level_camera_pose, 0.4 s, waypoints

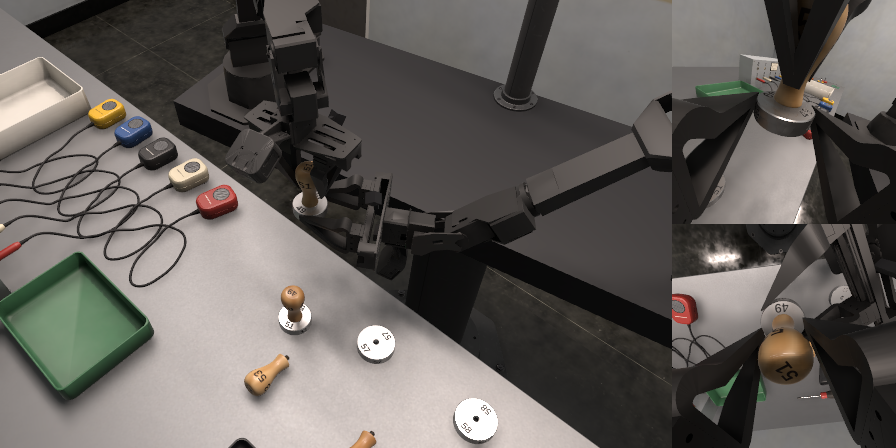R -39 539 521, 4 100 -3, 83 -5 -56, 37. L -36 579 519, -98 -1 21, 21 1 98, 49. Camera 756, 0 76 65, 100 1 0
R490635380504600497583495444037 L491645380402499521521501598049

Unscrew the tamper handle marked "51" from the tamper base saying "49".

R490635380504600497508496400037 L491645380402499521521501598039
